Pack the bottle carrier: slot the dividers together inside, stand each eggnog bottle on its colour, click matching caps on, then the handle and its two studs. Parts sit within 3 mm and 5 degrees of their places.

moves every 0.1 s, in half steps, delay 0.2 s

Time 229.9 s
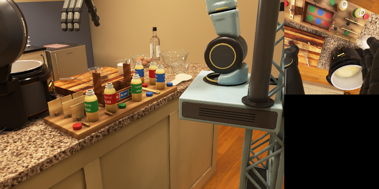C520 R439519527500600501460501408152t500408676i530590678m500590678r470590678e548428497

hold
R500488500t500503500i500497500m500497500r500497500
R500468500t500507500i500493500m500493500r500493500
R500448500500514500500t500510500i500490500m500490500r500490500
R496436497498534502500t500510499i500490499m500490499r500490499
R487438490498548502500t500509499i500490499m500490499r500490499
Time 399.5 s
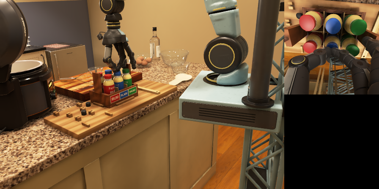C520 R468571536499600498563502578000t500489673i530579682m500505675r470586680e549428500

R502526500t500527486i500516495m500461473r500511496
R502512500t500528486
R502496502t500524489i500514495m500463476r500507497
R504480503t500514495i500516494m500477488r500514493
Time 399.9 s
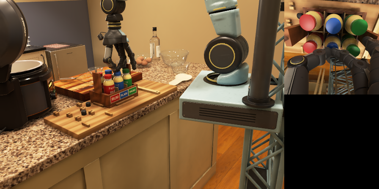C520 R468571536498600497562503578000t500489671i530581682m500505674r470591678e549428500

R504464503t500497501i500528487m500501499r500517491
R502452502t500489503i500540478m500513503r500526483
R502456502i500543475r500521485
R503474505i500543473
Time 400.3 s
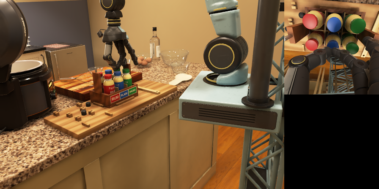C520 R468567535498600497562504578000t500488673i530583681m500508676r470607670e551427499

Ri500538473m500504501
Rt500499501i500530478m500501500
Ri500527478
Ri500505496
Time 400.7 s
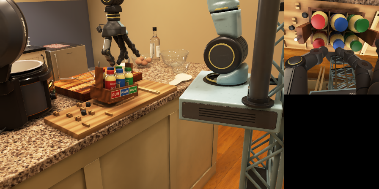C520 R468562536498600497562503578016t500479675i530618662m500518678r470624657e554426497

Ri500497503
R496500497i500494506
hold
hold
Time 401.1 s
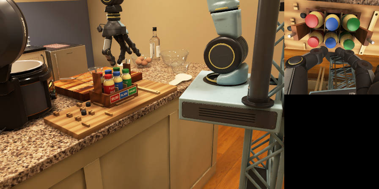C520 R468562536499600498563503578016t500479676i530627654m500518678r470624657e554426497

hold
Ri500502498
Rt500499500m500501500
R498502512502490500500t500495500m500505500
R498504526502474500500t500492500m500508500
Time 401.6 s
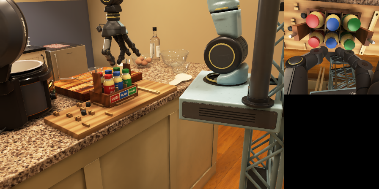C520 R468562536499600498563502578016t500479676i530623659m500518678r470624657e554426497

R495506544502458498500t500489500m500510500
R493508556502446498500t500491500m500509500
R494510562504440499500
R494508564504438499500
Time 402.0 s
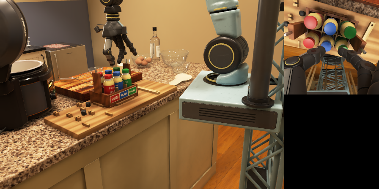C520 R467563542500600499545501590032t500471676i530623659m500527678r470624657e552427499

R495506554504446501500
R495504544504458501500
R498504524502476500500
R499502508502490500500
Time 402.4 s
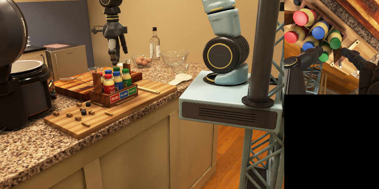C520 R466564554500600501505499600041t500467676i530623659m500531678r470624657e547429505

hold
hold
hold
hold
